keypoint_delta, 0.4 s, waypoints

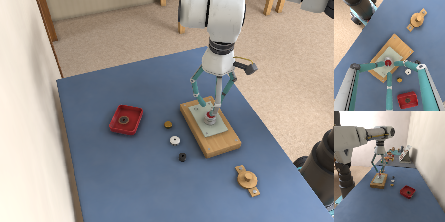R 127 659 608, 0 100 0, -86 0 -51, 32, tips 0 -22 199, 19 11 199, -19 12 199. Camera 759, 0 75 67, 100 0 0

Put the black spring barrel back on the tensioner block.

R461458447503500502496500498t500500500i501500500m499500501
